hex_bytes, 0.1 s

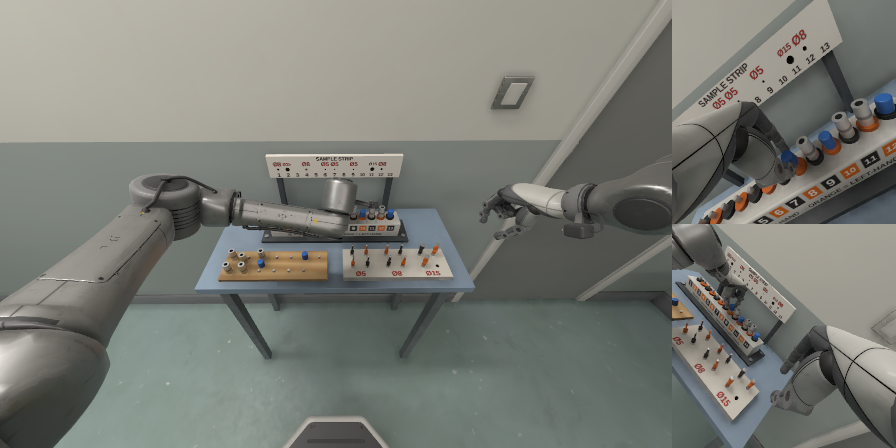R 356 362 372, -7 98 19, -34 -21 92, 17, tips 15 28 134, 17 73 135, 7 47 80, -11 44 72. L 26 490 587, 1 97 25, 0 25 -97, 7, tips 16 -34 134, 17 -65 135, 7 -48 68, -11 -47 60. Base. Head 0 43. Camera 593, 0 69 72, 100 0 0

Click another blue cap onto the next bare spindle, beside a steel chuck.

800800800800800800D638008008008008008008008008008008008008027F38147DF7FE802FFF800800800800800800800800800800800800800800800800800
